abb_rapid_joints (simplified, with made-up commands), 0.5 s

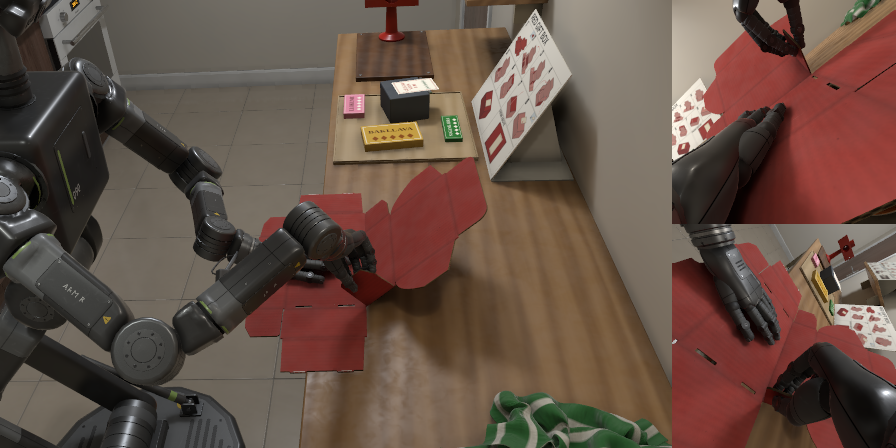R joints 56 29 -43 85 71 -74 -55, 565 -113 923, 33 -4 -94, 7 100 -2, 0, tips 14 36 124, 21 49 124, 4 51 125, -13 51 123, -28 51 110. L joints 36 18 -74 104 -22 -80 77, 471 -1 806, 42 -1 -91, -91 0 -42, 31, tips 57 -103 74, 27 -144 96, 4 -153 99, -17 -146 96, -40 -123 85. Torso joints 301. Base. Camera 581 -1081 1746, -3 81 -58, 100 0 -5
T_ROB_R: MoveAbsJ [56.0,28.7,-43.4,84.9,71.0,-73.6,-55.3], v10, fine, tool0;
T_ROB_R: g_MoveTo 0.0;
T_ROB_R: Set_thumb [14.3,35.8,124.2];
T_ROB_R: Set_index [21.0,49.5,124.4];
T_ROB_R: Set_middle [4.0,50.8,124.8];
T_ROB_R: Set_ring [-13.3,50.8,122.5];
T_ROB_R: Set_little [-28.0,50.7,109.8];
T_ROB_L: MoveAbsJ [36.2,17.7,-73.6,103.9,-22.1,-79.6,77.5], v10, fine, tool0;
T_ROB_L: g_MoveTo 30.6;
T_ROB_L: Set_thumb [57.3,-103.1,73.9];
T_ROB_L: Set_index [27.2,-144.5,95.8];
T_ROB_L: Set_middle [4.2,-153.1,98.7];
T_ROB_L: Set_ring [-17.2,-146.0,96.3];
T_ROB_L: Set_little [-40.0,-123.1,84.8];
Set_torso [301.0];
Set_base [0.0,0.0,0.0];

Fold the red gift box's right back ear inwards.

T_ROB_R: MoveAbsJ [52.8,28.5,-47.2,94.4,56.1,-74.0,-35.1], v80, fine, tool0;
T_ROB_R: Set_thumb [19.5,64.7,111.9];
T_ROB_R: Set_index [19.6,38.8,119.9];
T_ROB_R: Set_middle [4.6,44.6,121.5];
T_ROB_R: Set_ring [-12.1,46.0,120.5];
T_ROB_R: Set_little [-27.1,47.4,109.0];
T_ROB_L: MoveAbsJ [36.3,17.5,-73.1,103.3,-19.9,-79.7,76.8], v10, fine, tool0;
T_ROB_L: g_MoveTo 27.4;
T_ROB_L: Set_thumb [53.9,-104.4,74.9];
T_ROB_L: Set_index [26.8,-140.6,99.9];
T_ROB_L: Set_middle [4.2,-151.8,102.6];
T_ROB_L: Set_ring [-17.3,-140.9,101.8];
T_ROB_L: Set_little [-40.1,-122.4,85.5];
